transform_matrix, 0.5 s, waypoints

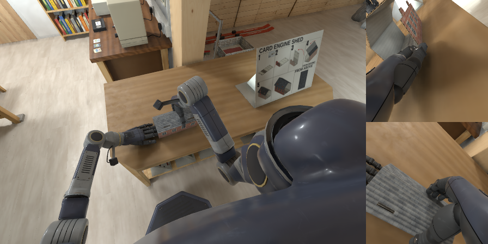R 433 -186 917, -15 1 -99, 98 -9 -15, 89, tips 15 -5 124, 21 99 125, 4 99 125, -12 100 122, -28 100 105. L 460 -7 759, 2 -28 -96, -1 96 -28, 30, tips 55 -104 74, 27 -144 97, 4 -154 101, -18 -145 98, -39 -123 85. Base. Camera 92 -32 1449, 48 -25 -84, -45 -89 0
right matrix: 0.092 0.984 -0.153 0.433 0.996 -0.091 0.015 -0.186 0.001 -0.154 -0.988 0.917; gripper: 0.089; thumb: 0.015 -0.005 0.124; index: 0.021 0.099 0.125; middle: 0.004 0.099 0.125; ring: -0.012 0.100 0.122; little: -0.028 0.100 0.105
left matrix: -1.000 -0.009 0.022 0.460 -0.015 0.959 -0.282 -0.007 -0.019 -0.283 -0.959 0.759; gripper: 0.030; thumb: 0.055 -0.104 0.074; index: 0.027 -0.144 0.097; middle: 0.004 -0.154 0.101; ring: -0.018 -0.145 0.098; little: -0.039 -0.123 0.085
base: 0.000 0.000 0.000

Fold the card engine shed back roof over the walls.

right matrix: 0.093 0.972 -0.216 0.439 0.996 -0.091 0.021 -0.187 0.001 -0.217 -0.976 0.919; gripper: 0.072; thumb: 0.015 0.008 0.125; index: 0.021 0.088 0.126; middle: 0.004 0.094 0.125; ring: -0.012 0.089 0.122; little: -0.027 0.091 0.108
left matrix: -1.000 -0.017 0.004 0.459 -0.018 0.979 -0.202 -0.003 -0.001 -0.202 -0.979 0.744; gripper: 0.015; index: 0.027 -0.140 0.101; middle: 0.002 -0.125 0.123; ring: -0.018 -0.144 0.099; little: -0.040 -0.122 0.086
